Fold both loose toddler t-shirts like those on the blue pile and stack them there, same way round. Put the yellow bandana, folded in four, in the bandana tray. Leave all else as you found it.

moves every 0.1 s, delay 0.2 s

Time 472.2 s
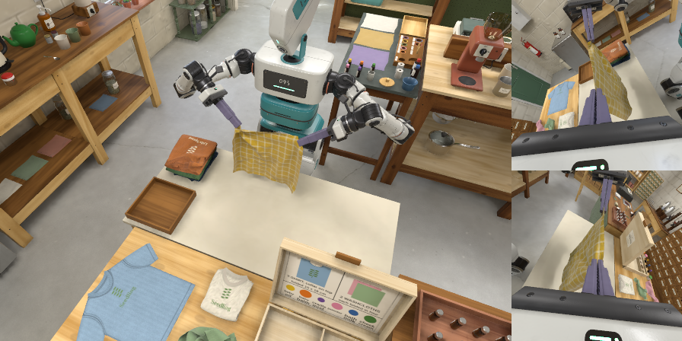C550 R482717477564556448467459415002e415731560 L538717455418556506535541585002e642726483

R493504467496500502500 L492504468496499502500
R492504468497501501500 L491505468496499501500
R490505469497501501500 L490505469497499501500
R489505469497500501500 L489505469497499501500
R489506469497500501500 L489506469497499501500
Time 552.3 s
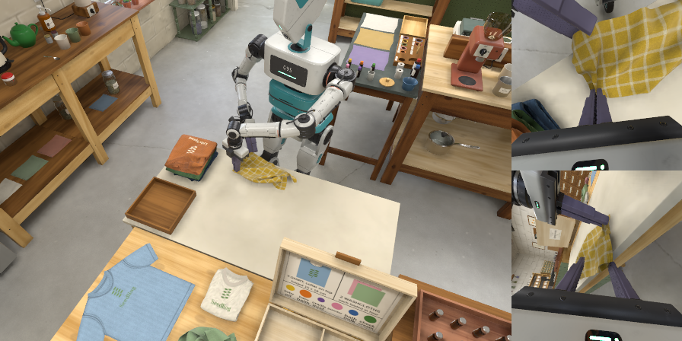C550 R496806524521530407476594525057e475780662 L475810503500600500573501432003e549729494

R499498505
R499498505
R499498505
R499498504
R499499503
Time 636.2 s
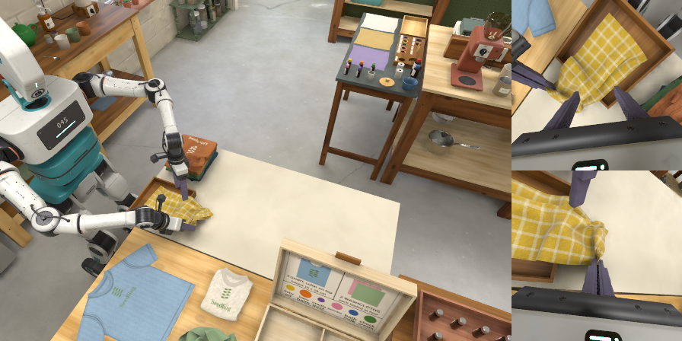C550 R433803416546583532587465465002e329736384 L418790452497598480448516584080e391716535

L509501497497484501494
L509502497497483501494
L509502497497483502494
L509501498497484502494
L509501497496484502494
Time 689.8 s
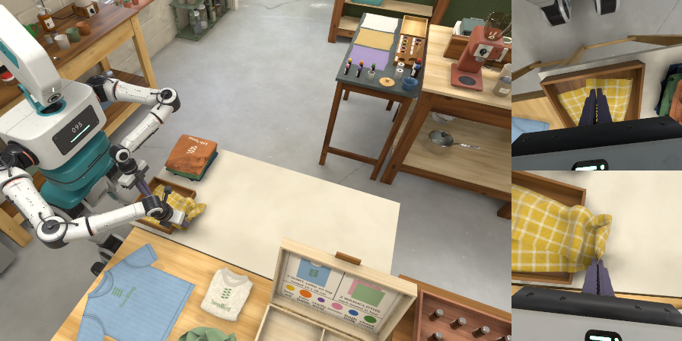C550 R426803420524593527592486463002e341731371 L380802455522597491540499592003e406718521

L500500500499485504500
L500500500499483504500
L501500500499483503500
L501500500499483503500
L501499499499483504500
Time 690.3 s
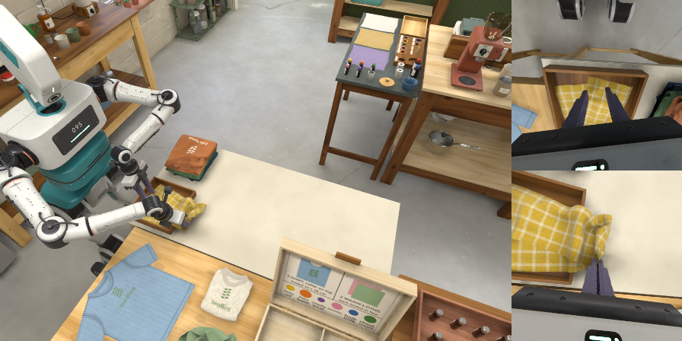C550 R426803420524593527592486463002e341731371 L380802455518598495514503599040e406720521

L501499499499483504500
L500500500498483503500
L500500500498483503500
L501499500499483504500
L501499499499483504500
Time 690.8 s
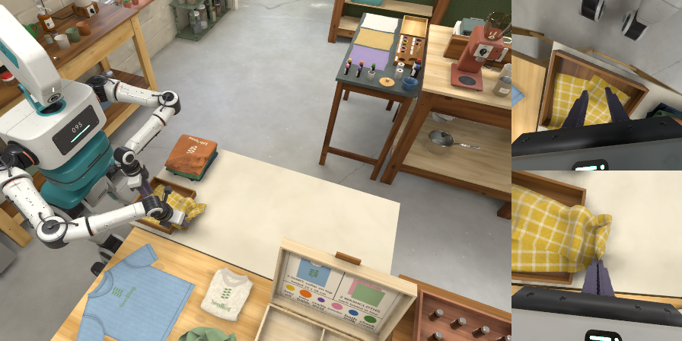C550 R426803420524593527592486463002e341731371 L380802455513599497482505598040e406723522

L501500499499483503500
L500500499499483503500
L500499499498483504500
L501499499498483504500
L501500499499483504500
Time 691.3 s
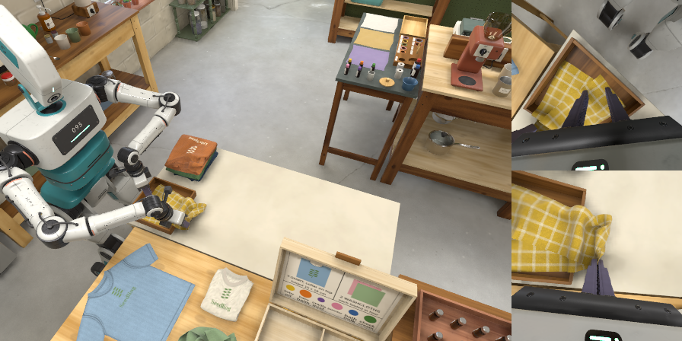C550 R426803420524593527592486463002e341731371 L381801455507600499451505587040e406725524

L500500499499483504500
L500499499499483503500e501500505
L501499499499484503500
L501499499499484503500
L501500499499487503500
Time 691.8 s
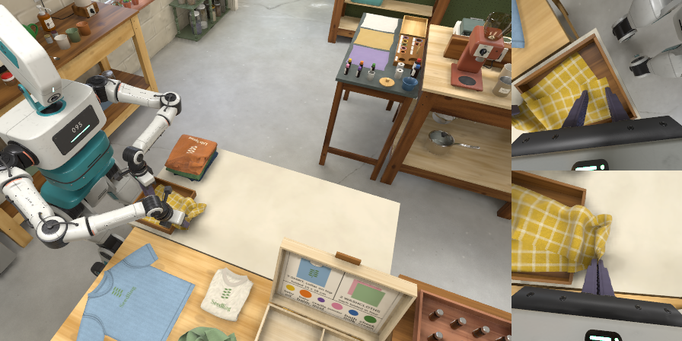C550 R426803420524593527592486463002e341731371 L381801454501600497425502566040e406727526

L501500500499491502500
L500500500499495501500
hold
hold
hold
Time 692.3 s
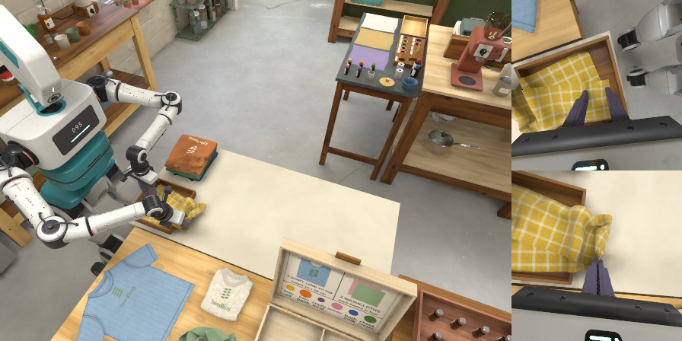C550 R426803420524593527592486463002e341731371 L381801454497600496414500552040e406728528

L499502499
L497503498
L495505498
L495507497
L495508497
L496508498
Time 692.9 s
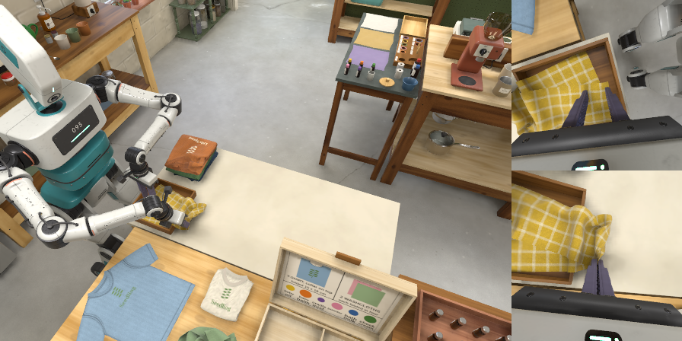C550 R426803420524593527592486463002e341731371 L380803453497600495414500552040e406729527

L497509499500500499500
L499509499
L500508500
L500506500
L500503500
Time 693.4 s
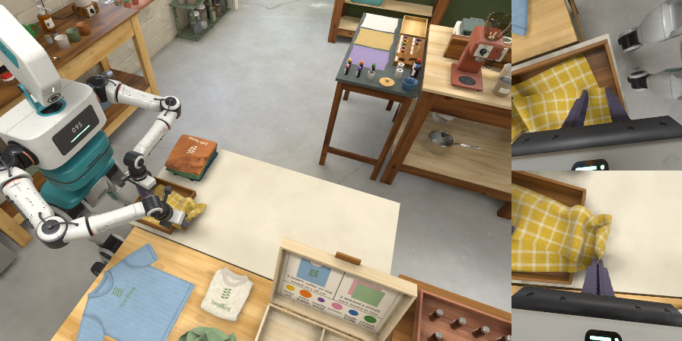C550 R426803420524593527592486463002e341731371 L378807452498600496414501552040e405732525

hold
hold
L501501500499500500497
L502501499499500500496
L502501499500500500508
L502501499500500500508
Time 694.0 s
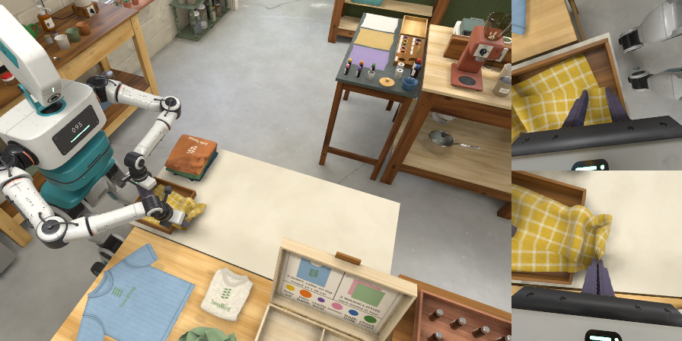C550 R426803420524593527592486463002e341731371 L379808452498600495414501552040e405732526

L502501499500500500497
L503501499
L503501499
L502501498500500500497
L502501498
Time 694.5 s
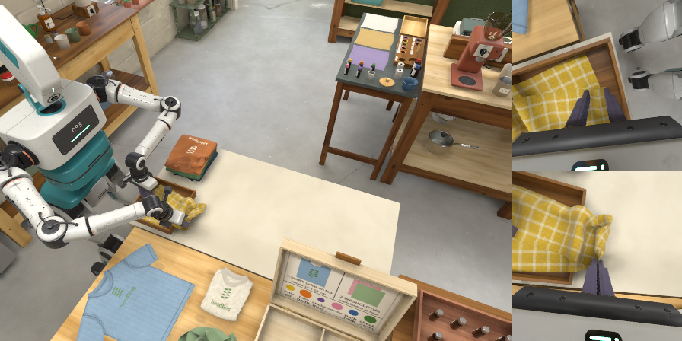C550 R426803420524593527592486463002e341731371 L380808452498600495414501552033e405732525

L502501499500500500497
L503501499
L503501499500500500497
L503501499
L503501499500500500497
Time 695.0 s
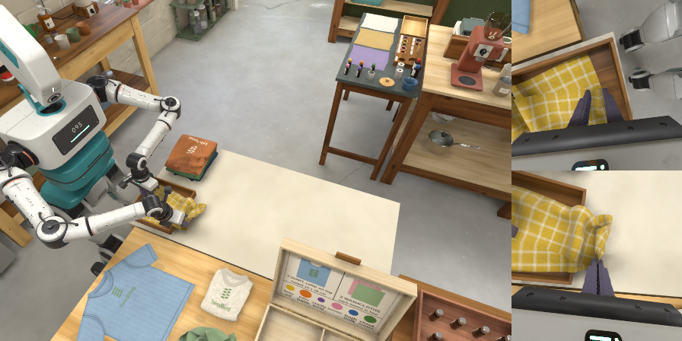C550 R426803420524593527592486463002e341731371 L381808451498600495414501551028e405732525

hold
L502501499500500500497
hold
L501501499500500500497
hold
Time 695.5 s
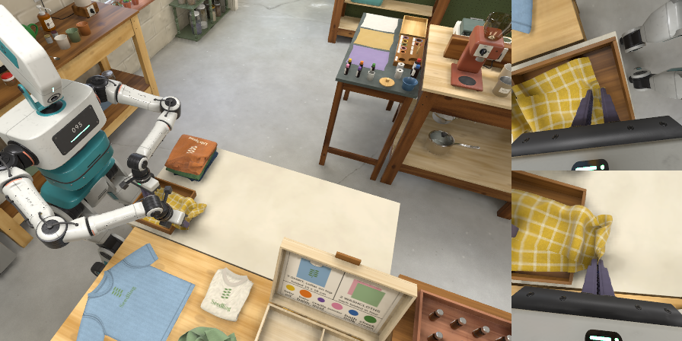C550 R426803420524593527592486463002e341731371 L382808450498600495414501551019e405732525

L500501500500500500497
L500501500500500500494
L500501500500500500495
L500501501500500500497
L500501501500500500497
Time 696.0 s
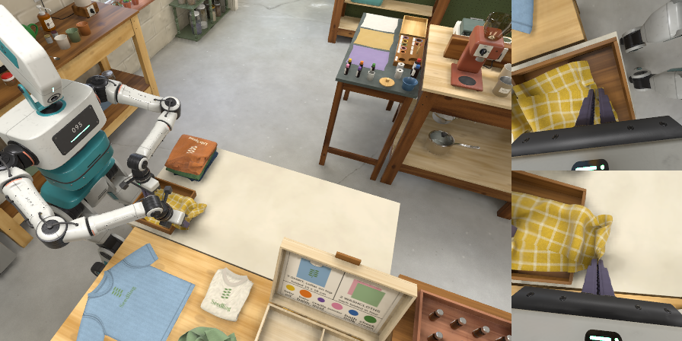C550 R426803420524593527592486463002e341731371 L382808450498600495414501551008e405732525

hold
L500501500500500500497
hold
hold
L500499500500500500504
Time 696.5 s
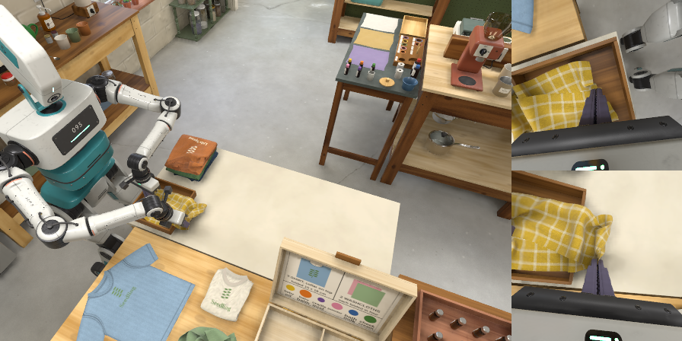C550 R426803420524593527592486463002e341731371 L382808450498600495414501551002e405732525

L499497500
L498493500
L497491500
L497490499
L498490499
L498492499
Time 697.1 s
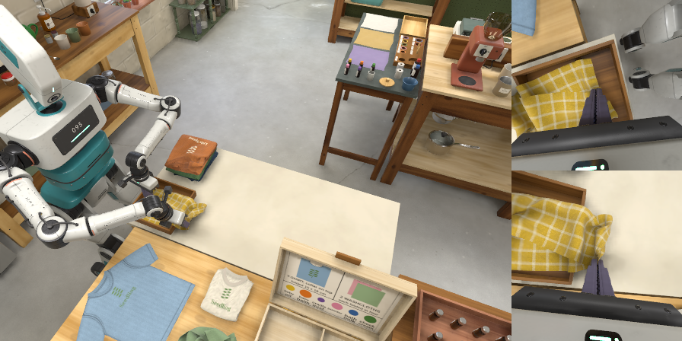C550 R426803420524593527592486463002e341731371 L381806450498600495414501551002e405731525

L498495499
L499497500
hold
L500500500
hold
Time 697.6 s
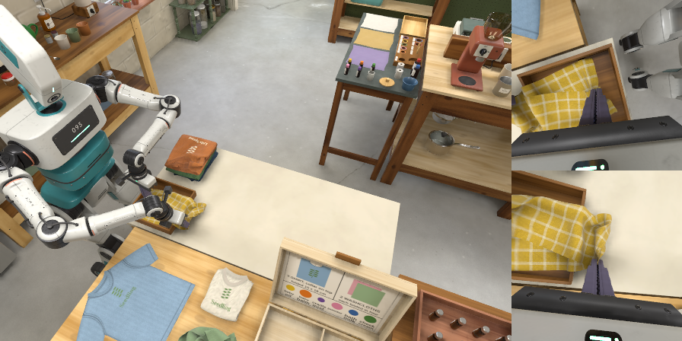C550 R426803420524593527592486463002e341731371 L380802450498600495414501551002e405729524

hold
L499499499
L499498497500499500500
L499497494499498500500
L499496493499498501500
L498496493499498501500
L498496493500498500500
L499496493500498500500
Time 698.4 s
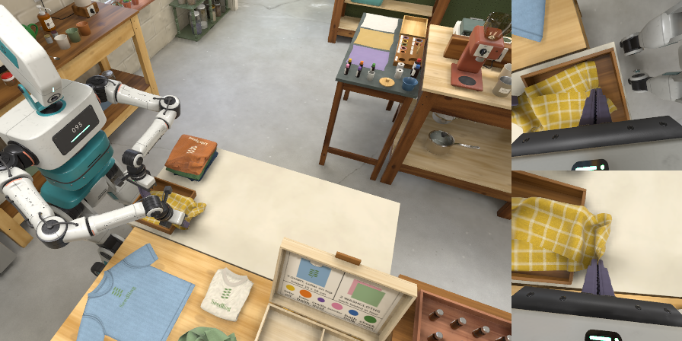C550 R426803420524593527592486463002e341731371 L380801448498600494413501549002e405729522

L499496493499498500500
L499497494499498500500
L499498496500498500500
L499499498
hold
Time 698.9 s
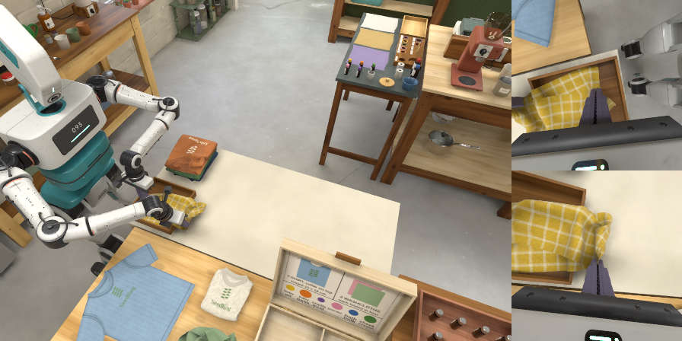C550 R426803420524593527592486463002e341731371 L379799444498600493411501546002e405728519

hold
L500501498499499500500
L500503496498498500500
L501504494498497499500
L501505493498496498500
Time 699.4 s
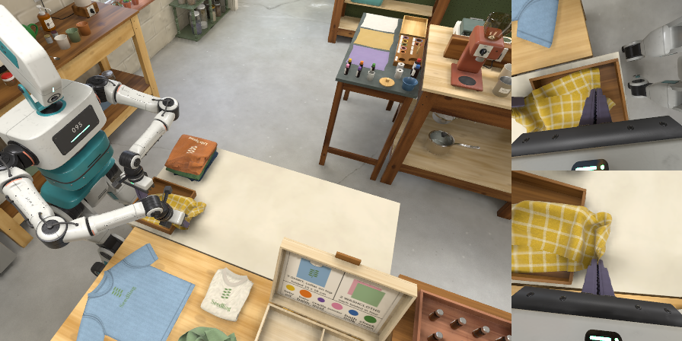C550 R426803420524593527592486463002e341731371 L379798443498600493411501545002e405728519

L501505492497496498500
L501506492497496499500
L501506493497496499500
L501506493497496499500
L501506493498497499500
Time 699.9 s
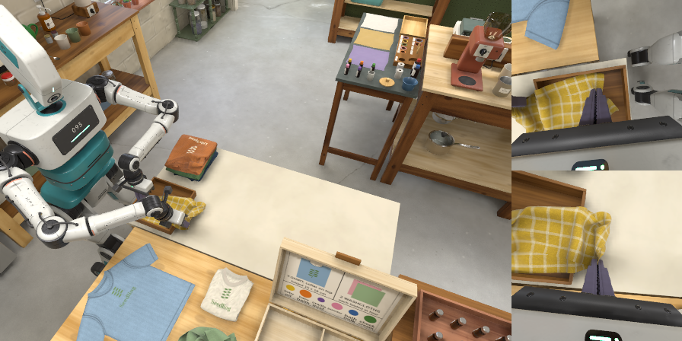C550 R426803420524593527592486463002e341731371 L379802439501599488407505538002e404730518

L501507494499497499500
L501507494499498499500
L501507495498498499500
L501506496
L501505498499499500500
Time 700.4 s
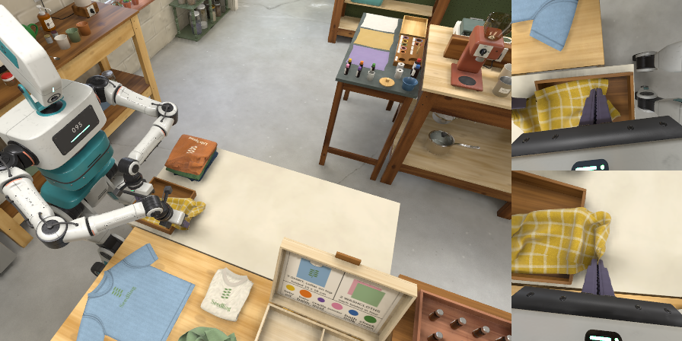C550 R426803420524593527592486463002e341731371 L380805435504599485406508532002e403733516

L500503499500499500500
L500501500
hold
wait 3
L496500501500500500540
L491500503
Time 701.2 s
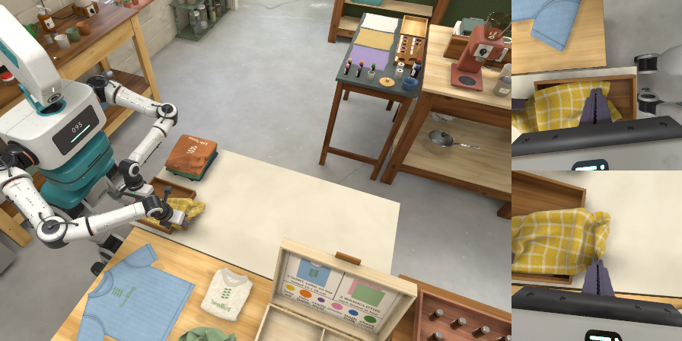C550 R426803420524593527592486463002e341731371 L380807434504599484405509531002e403734516

L489501504
L490501503
hold
L498500500
L500500500
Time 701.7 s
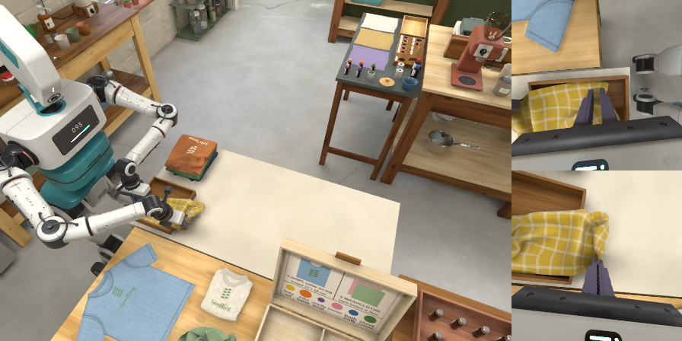C550 R426803420524593527592486463002e341731371 L376807436504599484405509531026e402734515

hold
hold
R500500500501500501500 L500497500
L500494500500500501500
R500500500502500502500 L501490500501500501500
R500500500504500503500 L501489501502500501500
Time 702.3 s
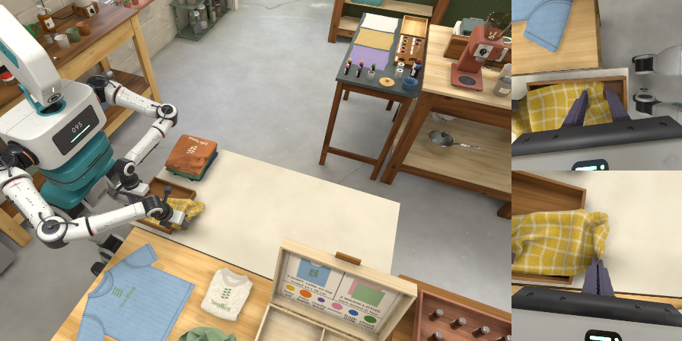C550 R426803420524593528592487463002e341731371 L375806436504599484405509531042e402734515

R500500500504500504500 L503492501502500503500
R500500500504500504500 L507496501503500504500
R500500500503500504500 L511498500503500503500
R500501500502500503500 L511500499502500502500
L509501499501500502500
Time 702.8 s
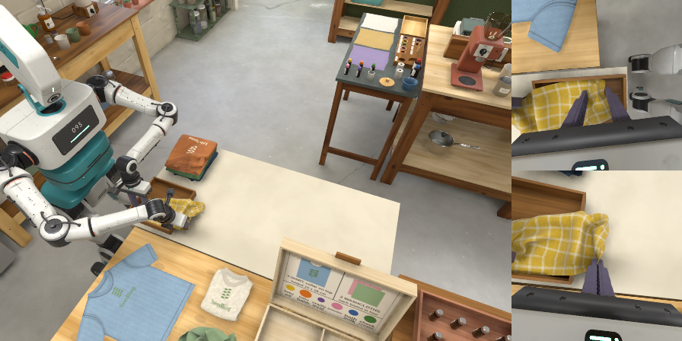C550 R426802420519592533593495463002e343732373 L377802436500599487405504531042e403732515

R500500500501500501500 L507501500
hold
L501500500
L500500500501500500500
hold
